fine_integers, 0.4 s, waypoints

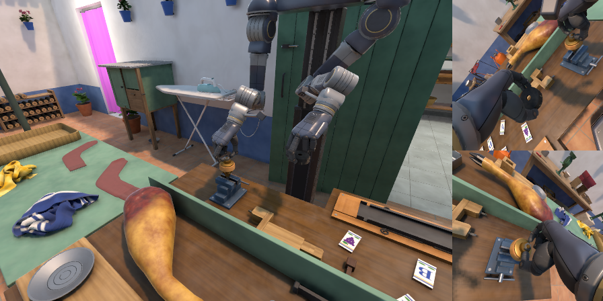R 474 -124 168, -1 0 -100, 97 -25 -1, 13, tips 18 27 106, 17 67 108, 6 43 71, -10 40 63, -21 39 56. L 415 118 233, 0 0 -100, -94 34 0, 52, tips 15 -12 124, 24 -79 125, 6 -79 125, -10 -43 56, -22 -42 51. Base. Camera 996 284 555, -70 -55 -46, -60 80 -4
47403,-12390,16768,-24813,-19204,94,1343,1760,2680,10626,1722,6718,10758,619,4327,7102,-991,4037,6261,-2138,3890,5633,41470,11842,23296,-18010,25729,-53,5171,1540,-1242,12427,2408,-7897,12527,629,-7930,12521,-996,-4307,5579,-2196,-4193,5061,0,0,0

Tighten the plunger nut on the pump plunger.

47659,-12395,16753,-16019,-27019,42,1323,1741,2697,10667,1715,6699,10718,619,4399,7366,-991,4086,6494,-2139,3939,5869,41485,11859,23301,-18007,25724,-44,3683,1585,-2467,12324,2348,-7395,12464,621,-7354,12391,-1008,-4330,5568,-2160,-4194,5052,-2,0,1
